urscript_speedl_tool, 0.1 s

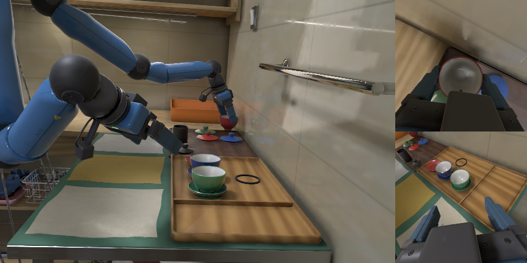R -74 185 723, 50 57 65, 79 0 -61, 94. L 150 280 1574, 38 91 14, 34 0 -94, 84. Base. Camera 1159, 1 22 98, 100 -6 0

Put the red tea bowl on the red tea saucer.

speedl(in_tool([0.000, 0.000, 0.000, 0.00, 0.00, 0.00]), a=5) # right
rq_move(0) # right
speedl(in_tool([0.004, 0.037, -0.097, 0.00, 0.00, 0.00]), a=5) # left
rq_move(38) # left
set_base([0.000, 0.000, 0.00])
